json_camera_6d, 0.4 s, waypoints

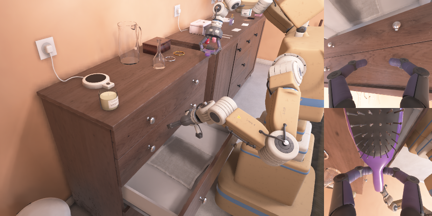R 255 -296 1277, -24 95 21, 93 29 -25, 17, tips 0 -18 129, 0 16 130. L 64 64 1031, -47 20 86, -79 33 -52, 47, tips 0 32 130, 0 -31 131. Camera 1020, 1 -84 -55
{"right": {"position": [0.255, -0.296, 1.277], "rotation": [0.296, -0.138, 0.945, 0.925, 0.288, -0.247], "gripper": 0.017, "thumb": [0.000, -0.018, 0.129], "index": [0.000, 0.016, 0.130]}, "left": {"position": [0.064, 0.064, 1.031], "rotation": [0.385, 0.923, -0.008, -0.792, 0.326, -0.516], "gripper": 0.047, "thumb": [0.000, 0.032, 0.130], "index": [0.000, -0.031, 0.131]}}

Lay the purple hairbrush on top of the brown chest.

{"right": {"position": [0.173, -0.321, 1.321], "rotation": [0.483, -0.092, 0.871, 0.816, 0.410, -0.409], "gripper": 0.002, "thumb": [0.000, -0.003, 0.121], "index": [0.000, -0.008, 0.116]}, "left": {"position": [0.064, 0.064, 1.031], "rotation": [0.385, 0.923, -0.007, -0.793, 0.326, -0.515], "gripper": 0.046, "thumb": [0.000, 0.032, 0.130], "index": [0.000, -0.032, 0.131]}}
